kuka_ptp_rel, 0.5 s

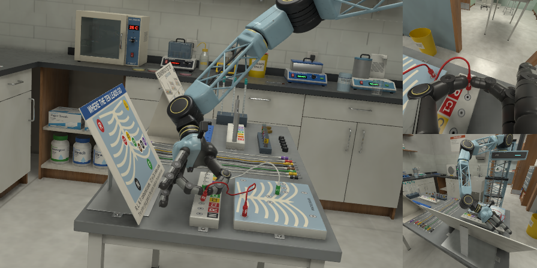R joints 45 102 46 67 -6 58 -38, 709 14 876, -12 86 -50, 99 14 1, 3, tips 0 -16 159, 30 105 172, 0 11 161, -30 95 176. Torso joints 828. Camera 908 1138 1298, -15 -96 -24, -99 13 9

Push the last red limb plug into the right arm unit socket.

PTP_REL {A1 -0.79, A2 1.68, A3 -0.23, A4 -2.70, A5 0.02, A6 0.92, A7 -0.86}
GRIP(0.0)
